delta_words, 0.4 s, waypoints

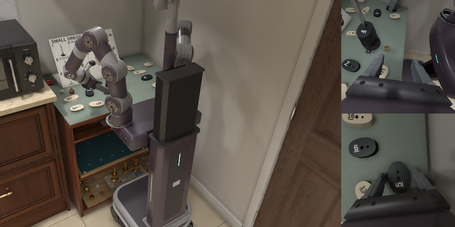R 48 1064 1908, -29 91 30, 75 2 67, 73. L -301 934 1526, 61 64 46, 59 1 -81, 74. Base. Camera 1884, 4 58 81, 100 -7 0

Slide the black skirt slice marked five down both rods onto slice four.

R down 1 close 40 L right 0 B500500500
